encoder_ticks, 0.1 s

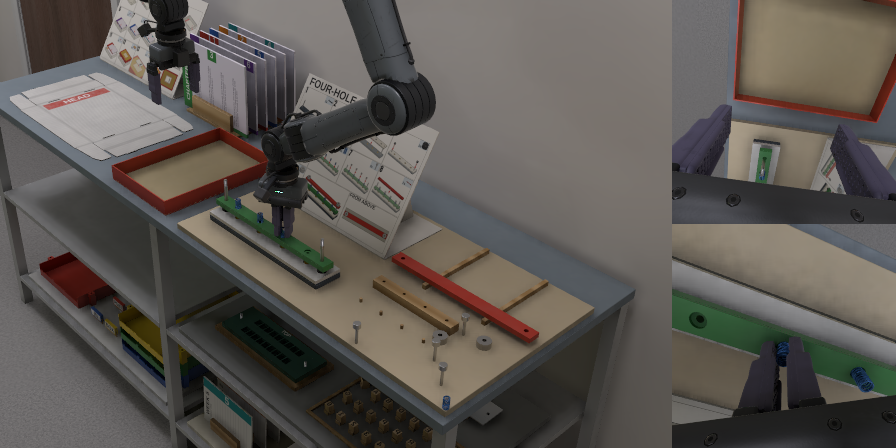R joints 3 36 -94 99 0 -63 62, 33 -113 84, 0 0 -100, -53 85 0, 12. L joints -44 78 -43 139 -4 -57 -5, 40 291 266, 0 0 -100, 100 0 0, 94. Torso joints 735. Base. Camera -1023 -1422 1145, 58 62 -53, 74 -67 2
2078,2457,975,3174,2048,1332,2748,12,1548,2938,1556,3625,2005,1401,1986,94,735,0,0,2048

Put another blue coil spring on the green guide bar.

2078,2457,973,3172,2051,1334,2748,23,1548,2938,1556,3625,2006,1400,1985,94,735,0,0,2048
